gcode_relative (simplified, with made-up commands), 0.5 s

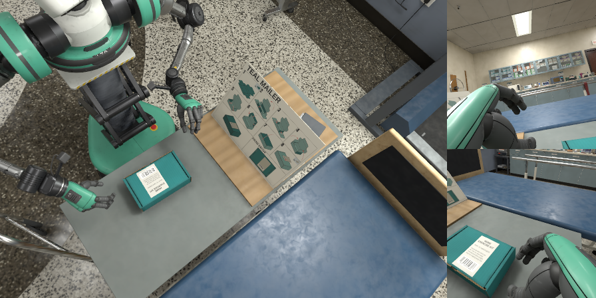R 478 -255 154, -5 53 -85, 100 7 -1, 43, tips 15 18 124, 24 76 126, 6 76 125, -10 40 66, -22 39 59. L 476 102 174, 73 -42 -53, -65 -19 -74, 46, tips 15 -16 124, 23 -77 125, 6 -78 125, -10 -40 66, -22 -39 60. Base. Camera 837 -186 1141, -21 32 -92, 64 76 12

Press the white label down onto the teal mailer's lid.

M2
